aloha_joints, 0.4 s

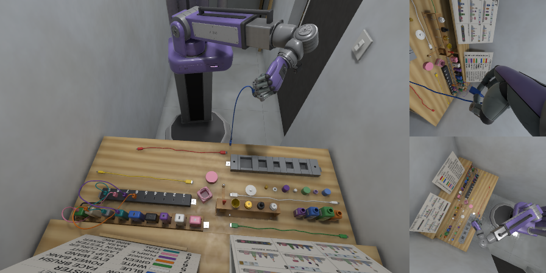R joints -41 104 82 -64 -104 14, 545 188 401, -15 -80 -59, 98 -18 0, 0, tips 18 36 104, 19 60 104, 7 32 70, -8 29 64, -17 31 56. Torso joints 692. Base. Camera 1032 -8 891, -55 4 -83, 9 100 -2
[-0.712, 1.823, 0.082, -1.116, -1.811, 0.252, 0.00, 0.018, 0.036, 0.104, 0.019, 0.060, 0.104, 0.007, 0.032, 0.070, -0.008, 0.029, 0.064, -0.017, 0.031, 0.056, 0.692, 0.000, 0.000, 0.000]

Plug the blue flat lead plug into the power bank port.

[-0.592, 1.832, 0.060, -1.097, -1.711, 0.190, 0.00, 0.017, 0.040, 0.101, 0.020, 0.054, 0.101, 0.007, 0.032, 0.070, -0.008, 0.029, 0.063, -0.016, 0.031, 0.057, 0.692, 0.000, 0.000, 0.000]
